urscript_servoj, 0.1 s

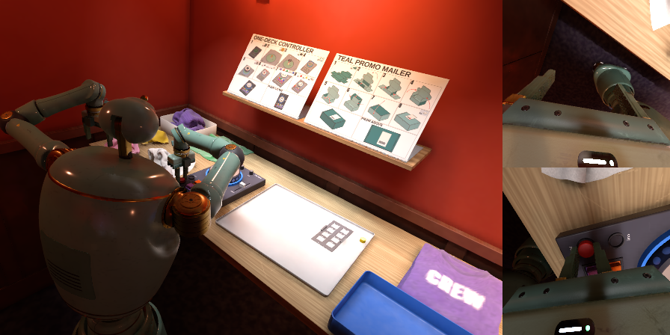R joints 110 -2 -96 77 -114 103 -24, 495 75 60, 0 0 -100, 94 -33 0, 27. L joints 171 83 -130 122 165 -141 94, 366 399 198, 0 1 -100, 0 -100 -1, 110. Torso joints 227. Base. Camera -504 -637 826, 81 32 -49, 42 -90 11
servoj([1.9213, -0.0369, -1.6821, 1.3494, -1.9862, 1.7922, -0.4165]) # right
rq_move(192) # right
servoj([2.9789, 1.4447, -2.2756, 2.1249, 2.8799, -2.4524, 1.6401]) # left
rq_move(0) # left
set_torso([0.227])
set_base([0.000, 0.000, 0.0000])

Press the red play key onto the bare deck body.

servoj([1.9235, -0.0372, -1.6812, 1.3490, -1.9865, 1.7926, -0.4163]) # right
rq_move(255) # right
set_base([0.000, 0.000, -0.0001])
